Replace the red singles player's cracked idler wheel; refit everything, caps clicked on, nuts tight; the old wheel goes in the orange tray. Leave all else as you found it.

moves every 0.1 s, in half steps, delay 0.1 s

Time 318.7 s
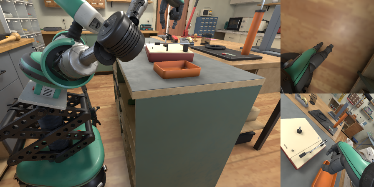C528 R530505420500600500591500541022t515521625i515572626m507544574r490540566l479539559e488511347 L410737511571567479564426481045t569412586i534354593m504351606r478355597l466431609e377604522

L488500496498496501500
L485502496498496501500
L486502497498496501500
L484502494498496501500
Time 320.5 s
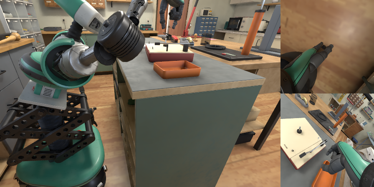C528 R530505420500600500591500541022t515521625i515572626m507544574r490540566l479539559e488511347 L404738509571568483568427489045t569412586i534354593m504351606r478355597l466431609e375605519

L513502501499496503500
L514502500499494503500
L512506499
L509510499500498500500
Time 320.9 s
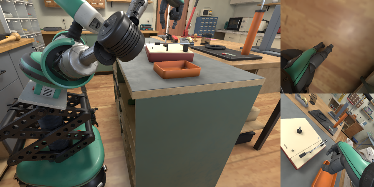C528 R530505420500600500591500541022t515521625i515572626m507544574r490540566l479539559e488511347 L406739509570569485569428492045t569412586i534354593m504351606r478355597l466431609e378605520

L504510499500498500500
L500508500
L499508498
L500508500
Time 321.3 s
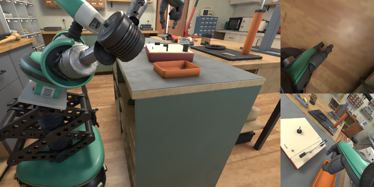C528 R530505420500600500591500541022t515521625i515572626m507544574r490540566l479539559e488511347 L408741509571569486569428493045t569412586i534354593m504351606r478355597l466431609e380607517

L500504500
hold
hold
hold
